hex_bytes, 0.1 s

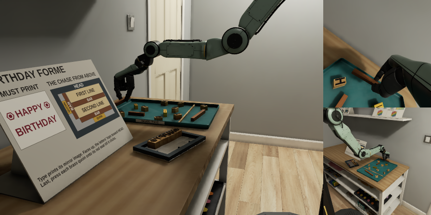R -173 283 1312, -7 100 3, -93 -8 36, 0, tips 19 43 148, 22 70 150, 8 52 81, -13 48 72. Base. Camera 349, 0 24 97, 100 0 0

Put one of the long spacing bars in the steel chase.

87B7057E98147F5832FFF800800800800800800800800800800800800800800800
